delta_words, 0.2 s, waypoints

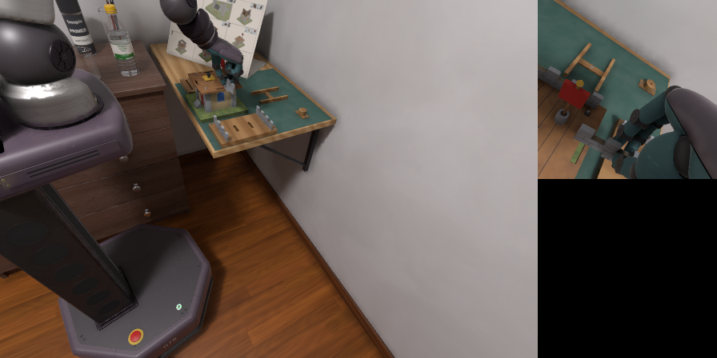R -92 364 735, -3 100 8, 89 -1 46, 2, tips 15 37 124, 24 54 126, 6 54 125, -10 42 57, -22 41 51. Base. Camera 1293, 6 73 68, 100 -9 0

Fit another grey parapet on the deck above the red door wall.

R left 47 up 5 away 26 tipright 1 close 2t501510497i499495498m500496498r500502499l500500500 B500500500
